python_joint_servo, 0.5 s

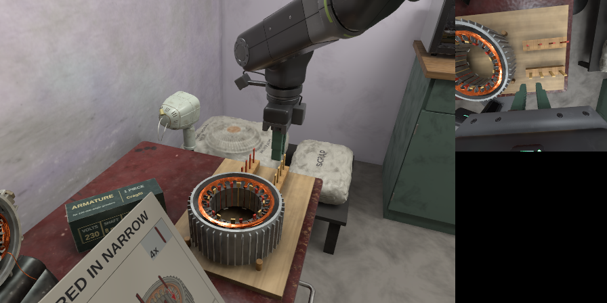R joints 6 34 83 0 63 -38, 546 -119 137, 0 0 -100, 52 -85 0, 18. Torso joints 361. Camera 143 311 495, 69 -50 -52, -59 -81 -1
arm.servo_j([0.107, 0.587, 1.451, -0.003, 1.106, -0.659])
arm.gripper.move(0.018)
torso.move(0.361)

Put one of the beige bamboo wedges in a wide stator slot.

arm.servo_j([0.109, 0.670, 1.512, 0.000, 0.956, -0.661])
